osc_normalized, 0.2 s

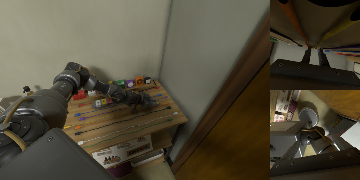R 136 -266 547, -12 8 -99, 18 -98 -10, 110. L 654 242 17, 69 -52 -50, 60 80 0, 25. Base. Head 34 42. Camera 119 47 628, 62 42 -67, 56 -83 0

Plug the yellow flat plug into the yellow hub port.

[0.000, 0.000, 0.000, 0.000, 0.000, 0.000, -1.00, 0.004, -0.004, -0.020, 0.000, 0.000, 0.000, 0.55, 0.000, 0.000, 0.000, 0.000, 0.000]
